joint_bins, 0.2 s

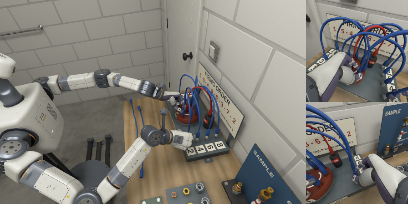R joints 59 36 -43 83 34 -62 87, 762 -234 935, 46 52 -72, 77 -64 3, 2, tips 17 35 124, 16 60 125, 7 45 63, -11 43 55, -22 42 50. L joints 87 0 -81 51 44 -55 108, 788 -96 966, 35 -60 -72, -85 -52 2, 3, tips 18 -34 124, 17 -59 125, 7 -45 63, -10 -43 55, -22 -42 51. Torso joints 585. Base. Camera 552 -660 1580, 11 74 -67, 97 -24 -10

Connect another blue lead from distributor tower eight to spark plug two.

126 124 127 125 117 125 138 0 129 134 124 130 122 124 128 128 128 128 128 128 128 128 128 126 121 126 118 122 125 137 1 129 122 124 129 134 124 128 128 128 128 128 128 128 128 128 128 128 128 128
